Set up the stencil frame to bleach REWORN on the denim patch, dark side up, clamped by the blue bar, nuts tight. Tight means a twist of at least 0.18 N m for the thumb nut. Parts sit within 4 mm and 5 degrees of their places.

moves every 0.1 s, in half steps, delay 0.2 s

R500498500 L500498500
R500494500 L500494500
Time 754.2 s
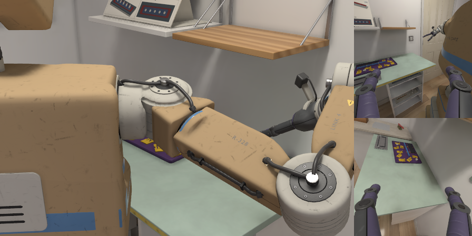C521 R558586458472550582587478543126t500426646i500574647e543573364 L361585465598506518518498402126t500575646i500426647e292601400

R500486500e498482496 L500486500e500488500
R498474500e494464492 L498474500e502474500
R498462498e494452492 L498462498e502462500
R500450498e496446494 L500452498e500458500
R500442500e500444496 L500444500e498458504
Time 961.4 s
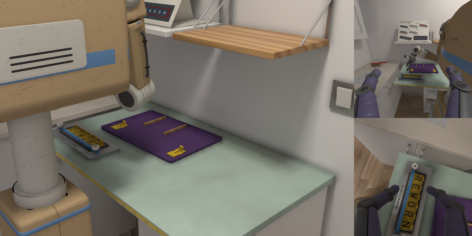C521 R402614585470589535559489580054t500464646i500535647e468589529 L327542476567506574574498433126t500575646i500426647e313559383

hold
hold
R504500500
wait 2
R502498500
hold
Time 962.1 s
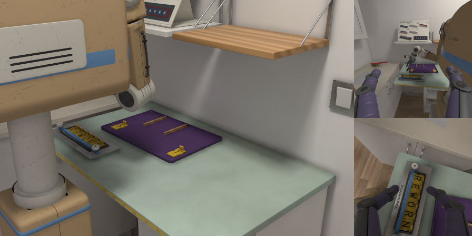C521 R402614585470589535559489580054t500464646i500535647e468589529 L327542476567506574574498433126t500575646i500426647e313559383

hold
hold
hold
hold
hold
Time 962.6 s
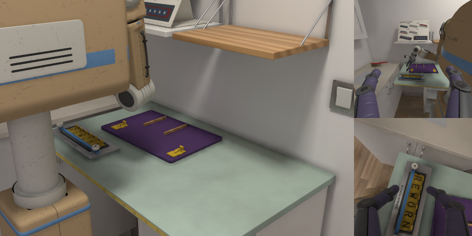C521 R402614585470589535559489580054t500464646i500535647e468589529 L327542476567506574574498433126t500575646i500426647e313559383

hold
hold
hold
hold
hold
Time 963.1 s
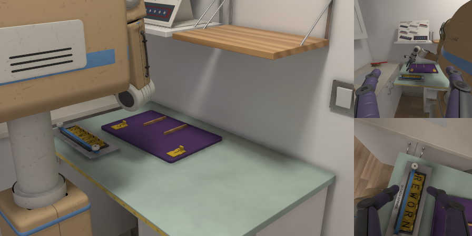C521 R402614585470589535559489580054t500464646i500535647e468589529 L327542476567506574574498433126t500575646i500426647e313559383

done
